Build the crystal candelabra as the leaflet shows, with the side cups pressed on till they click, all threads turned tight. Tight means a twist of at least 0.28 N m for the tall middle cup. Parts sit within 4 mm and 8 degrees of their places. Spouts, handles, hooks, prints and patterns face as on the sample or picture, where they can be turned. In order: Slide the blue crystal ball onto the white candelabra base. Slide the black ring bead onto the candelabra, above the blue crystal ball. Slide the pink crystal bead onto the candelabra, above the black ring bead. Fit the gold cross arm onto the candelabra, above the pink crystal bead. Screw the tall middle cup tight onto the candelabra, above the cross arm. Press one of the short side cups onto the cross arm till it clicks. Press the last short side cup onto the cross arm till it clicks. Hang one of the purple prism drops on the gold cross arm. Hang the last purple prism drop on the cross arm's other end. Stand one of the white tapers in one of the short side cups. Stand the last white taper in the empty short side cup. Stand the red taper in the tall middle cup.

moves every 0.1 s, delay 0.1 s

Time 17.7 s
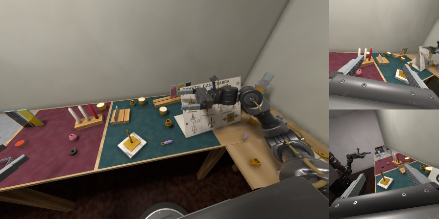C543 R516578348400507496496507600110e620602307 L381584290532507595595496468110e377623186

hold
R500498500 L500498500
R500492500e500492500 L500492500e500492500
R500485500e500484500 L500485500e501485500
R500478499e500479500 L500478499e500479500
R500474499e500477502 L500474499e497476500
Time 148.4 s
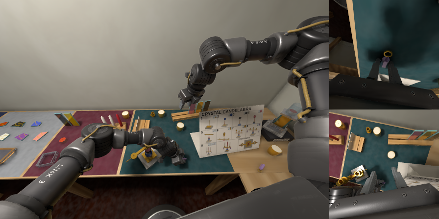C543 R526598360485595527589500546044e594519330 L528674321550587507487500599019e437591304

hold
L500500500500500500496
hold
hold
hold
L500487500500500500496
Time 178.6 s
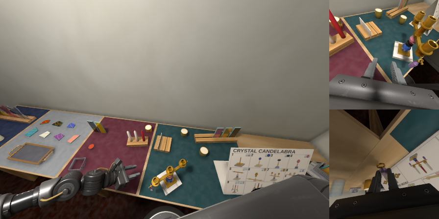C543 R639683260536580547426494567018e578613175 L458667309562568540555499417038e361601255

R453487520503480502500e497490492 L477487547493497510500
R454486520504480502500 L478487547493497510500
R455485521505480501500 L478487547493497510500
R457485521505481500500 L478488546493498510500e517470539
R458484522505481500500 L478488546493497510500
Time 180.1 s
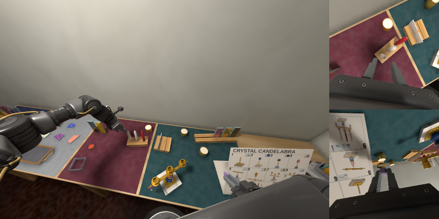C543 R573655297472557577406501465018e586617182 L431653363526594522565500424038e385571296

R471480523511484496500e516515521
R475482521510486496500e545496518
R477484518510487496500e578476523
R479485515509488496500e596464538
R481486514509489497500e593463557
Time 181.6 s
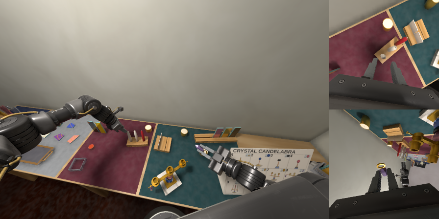C543 R544634319437531571442543431018e636610227 L431653362526594522565500424038e385571295

hold
hold
R500501501
R500500501
hold
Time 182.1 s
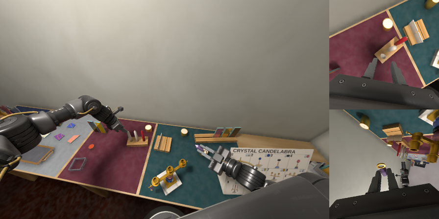C543 R544634319438531571442543431018e635610228 L431653362526594522565500424038e385571295

hold
hold
R492494506506495497500
R484487513511489495500
R482485515513487494500
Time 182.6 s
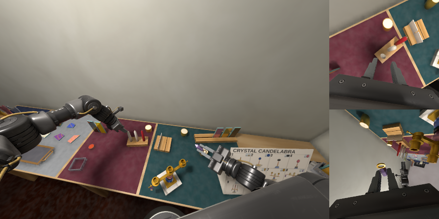C543 R542632321435529570447548431018e636612233 L431653363526594522565500424038e385571296

R483485515514487494500
R483486513515488494500
R485487512515488494500
R486487511515488494500
R487488510515488494500
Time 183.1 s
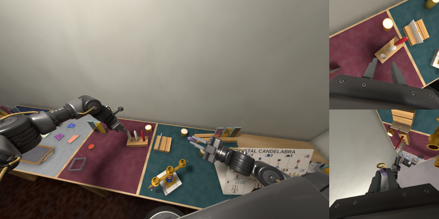C543 R532624329421519559471573438018e636613249 L431653363526594522565500424038e385571296

R487490510515489494500
R489491510515489494500
R490492508515489494500
R491493507515489494500
R492494507516490495500
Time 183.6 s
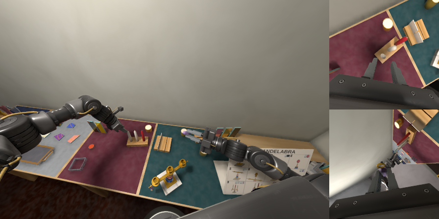C543 R526620333413514548489589455018e635613261 L431653362526594522565500424038e385571295

R493495507516490495500
R493497505515490494500
R494498505516490494500
R496500504516490495500
R497501503516489495500
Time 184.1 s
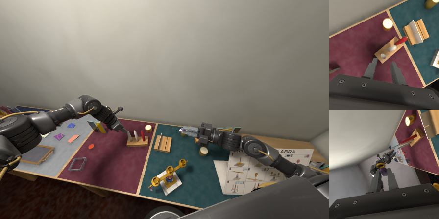C543 R523618337406511533506599486018e634613270 L431653362526594522565500424038e385571295

R497502503515490494500
R498503503515490494500
R499505502516490495500
R500507502516490495500
R501508501516490495500
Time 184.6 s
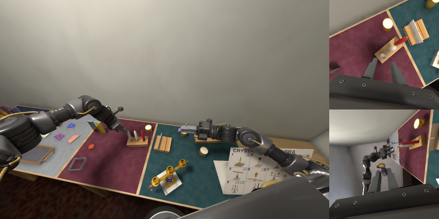C543 R522620338403512519515598514018e632610279 L431653362526594522565500424038e385571295

R502508500516490495500
R502510500516489495500
R503512500516489495500
R504513500516490496500
R504514500516490496500
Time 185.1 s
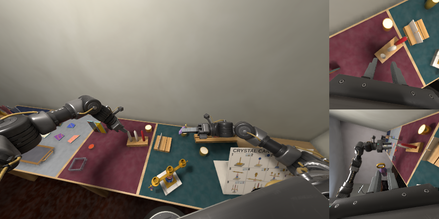C543 R523625339402517504518587546018e631607286 L431653362526594522565500424038e385571295

R505516499516489495500
R506517498516489495500
R506518498515489495500
R506519497515489496500
R507520497515488496500
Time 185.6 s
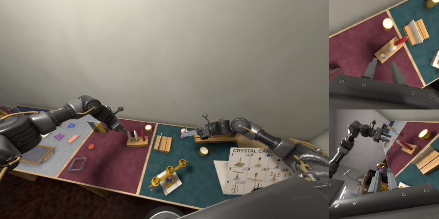C543 R526634338404526491512569572018e630604293 L431653362526594522565500424038e385571295

R508521497516488496500
R508522496516488496500
R508524495515488496500
R509524495514488496500
R509525494514487495500
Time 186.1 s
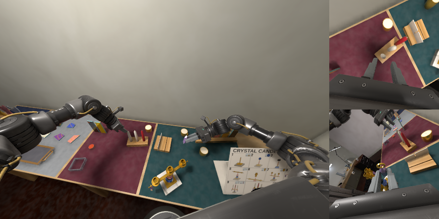C543 R531648336410538478496543590018e627601299 L431653362526594522565500424038e385571295

R509526492515486495500
R509526491514487496500
R509526490514487497500
R509526489514486496500
R508526486513485496500
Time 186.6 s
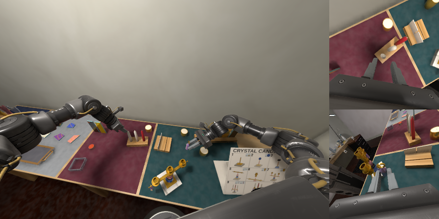C543 R535660331419549469477521595018e623600304 L431653362526594522565500424038e385571295

R507526484512485496500
R507527480512485496500
R505526478512485497500
R499521478509488498500
R493514481505493498500
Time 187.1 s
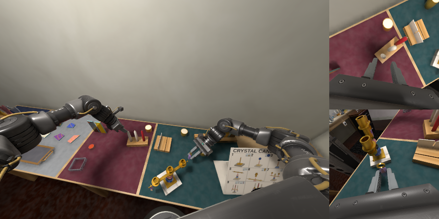C543 R538674322432562461453503588018e621602306 L431653362526594522565500424038e385571295

R493508489503497499500
R497502496501499500500
hold
hold
hold
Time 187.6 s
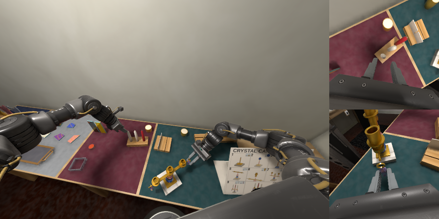C543 R536677318434564460449500586018e620603305 L431653362526594522565500424038e385571295

hold
R495500498500500501500
R490500496500499502500
R488499494
R488500493
R490502494
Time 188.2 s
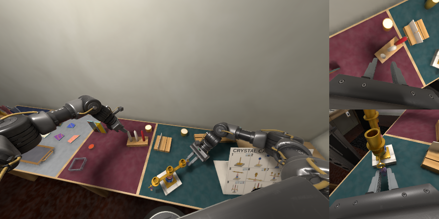C543 R532677315433563460448500585018e619605305 L431653362526594522565500424038e385571295

R494504496
R497503498
hold
R500501500
hold
